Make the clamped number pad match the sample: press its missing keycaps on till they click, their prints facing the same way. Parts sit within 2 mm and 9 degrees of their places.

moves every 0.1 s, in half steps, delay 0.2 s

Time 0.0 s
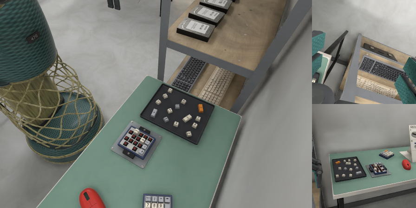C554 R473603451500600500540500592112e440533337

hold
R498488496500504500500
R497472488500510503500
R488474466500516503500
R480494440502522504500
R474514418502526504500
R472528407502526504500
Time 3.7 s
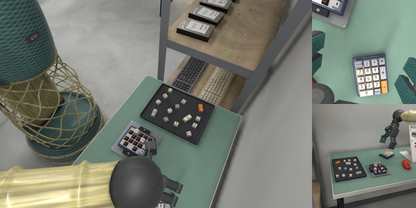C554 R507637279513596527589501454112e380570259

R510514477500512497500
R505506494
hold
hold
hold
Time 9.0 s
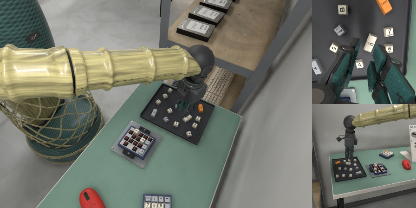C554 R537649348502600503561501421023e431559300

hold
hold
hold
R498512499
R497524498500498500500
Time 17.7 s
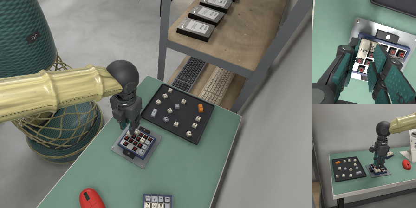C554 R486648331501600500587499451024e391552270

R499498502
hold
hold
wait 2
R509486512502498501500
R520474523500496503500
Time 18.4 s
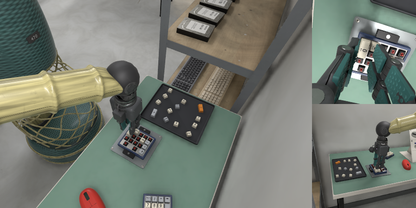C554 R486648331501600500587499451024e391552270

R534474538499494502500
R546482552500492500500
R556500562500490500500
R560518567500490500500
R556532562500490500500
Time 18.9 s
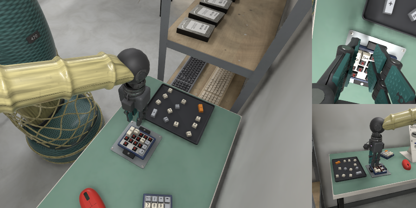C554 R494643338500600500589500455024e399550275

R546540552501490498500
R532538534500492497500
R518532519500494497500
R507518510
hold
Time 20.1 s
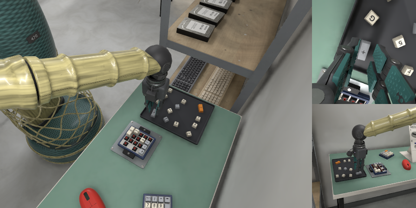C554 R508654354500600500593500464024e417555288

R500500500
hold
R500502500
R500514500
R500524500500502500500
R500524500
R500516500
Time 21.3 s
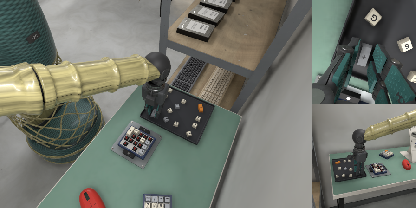C554 R508660354500600500593500463024e419558287

hold
hold
hold
R500496500
R500488500
R499476502
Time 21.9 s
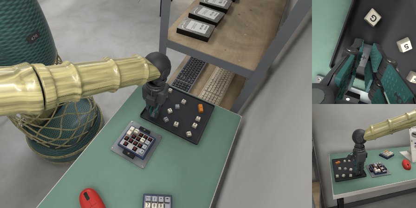C554 R508660354500600500593500463014e419558288

R499464502
R500468500
R500484500
hold
hold
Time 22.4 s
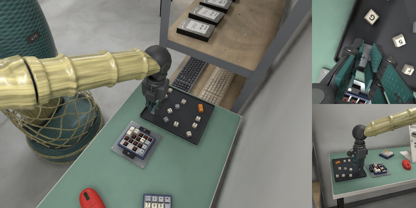C554 R508654354500600500593500463014e417555287

R496488492500486500500
R492476481500472500500
R485468466502456501500
R479466454502444501500
R475470444500440500500
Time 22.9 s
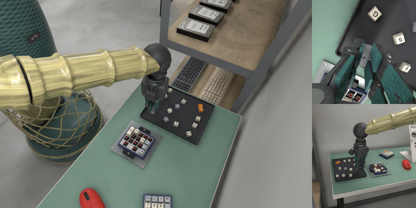C554 R507651352500600500596500473014e415554286

R471476436499440502500
R470484430499438502500
R469492427500438500500
R468500429500438500500
R470506430499438502500
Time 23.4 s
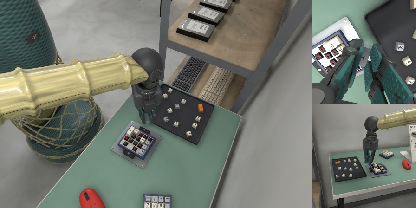C554 R500644336500600500596500529014e401556275

R472516437499440502500
R477524448500442500500
R485526464500452500500e476530479
R490524477500464500500
R496514492499482502500
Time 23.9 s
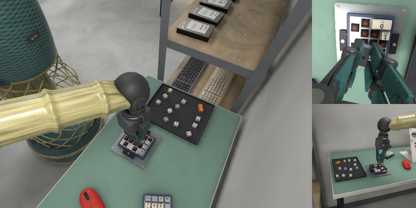C554 R492647318500600500564500577014e388562265

R498504499
R499498502498500499500
hold
R500500500
hold
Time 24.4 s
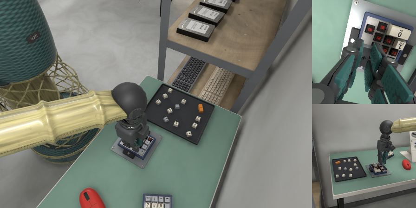C554 R491650314500600500550501587014e386565263

hold
hold
R500500503
hold
hold
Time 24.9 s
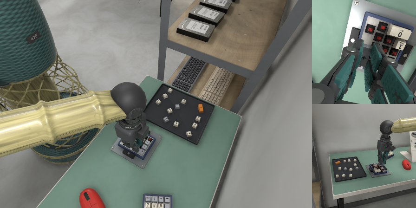C554 R491650314500600500550500586014e386565263

hold
R500506500
R498516499
R498518499
R500516500
R500510503
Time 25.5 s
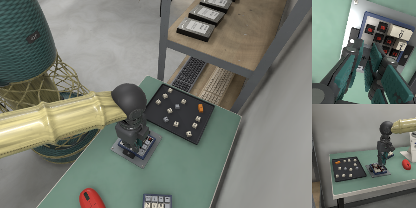C554 R491652314500600500550500586014e386566263

R500506503
hold
R500500500500500500510
R500500500500500500507
hold
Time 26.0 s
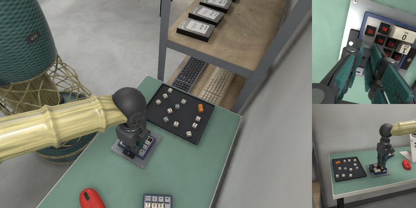C554 R491655314500600500550500586014e387567263

hold
hold
R500494500
R500486500
hold
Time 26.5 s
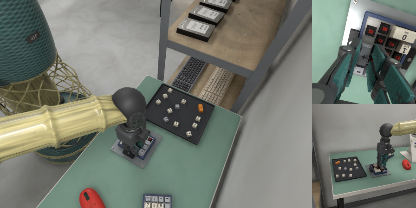C554 R491654314500600500550500586021e387567263

R500494503
R500498503500500500487
R500498500
hold
hold
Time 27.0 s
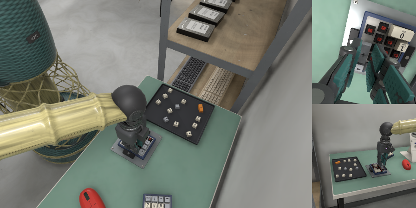C554 R491652314500600500550500587012e386566263

hold
R499506502
R499512502
R502516501
R502516501
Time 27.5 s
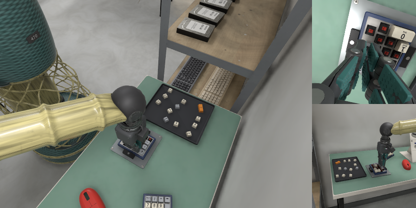C554 R491653314500600500550500586006e386567263

R500518500
R500522500
R500522500
R500520500
R500506500
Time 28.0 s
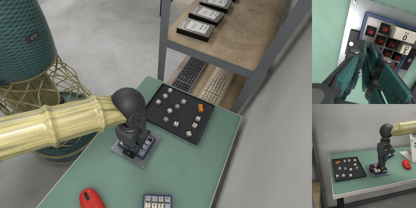C554 R491655314501600499550500586006e387567263

R500488500502500501518
R500470500
R500458503
R500470503
hold
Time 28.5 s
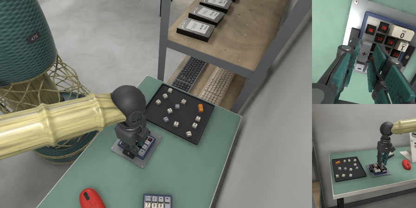C554 R491651314500600500550500586024e386566263

hold
hold
R514488511500498500500
R532476521499496502500
R551474533499494502500
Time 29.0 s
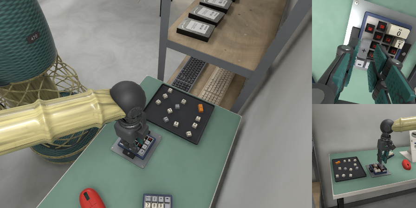C554 R491648314500600500550500587024e385564263

R566480542500494500500
R580492550500494500500
R588502556500492500500
R590514557498492499500
R588524553500492497500
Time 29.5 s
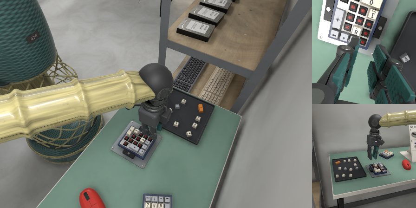C554 R508643325499600500545500589024e401562272

R580532550501492498500
R568536543501494498500
R549536531500496497500
R531530518500496497500
R512518507
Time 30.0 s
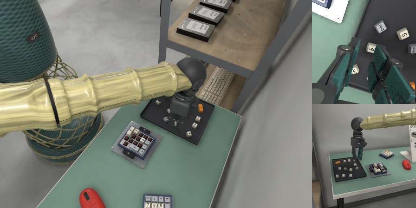C554 R530651338499600501539500592024e423567288

R503506502
R499500502498500499500
hold
R500502500
R501512498
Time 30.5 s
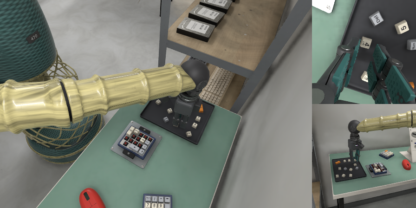C554 R532654340499600500538500593024e427570291

R501522498
R500522500
R500518500
R499512502
R499506502
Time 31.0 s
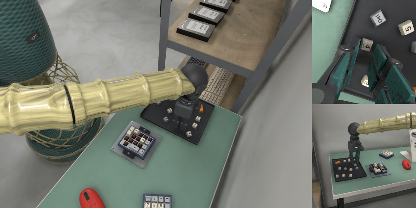C554 R533658340500600500538500593024e427572291

R500502500
R500502500500500500476
hold
hold
hold
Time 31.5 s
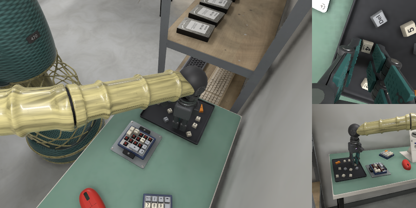C554 R533660340500600500538500593015e427573291

R500498500
R500492500
R500482500
R499470502
R499464502
R500474500
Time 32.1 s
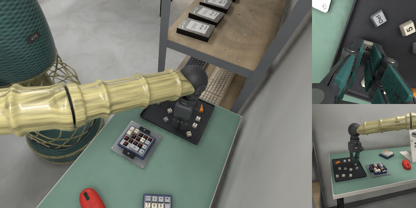C554 R533658340500600500538500593014e427572291

hold
hold
hold
R493490500501512498500
R484478495501528498500
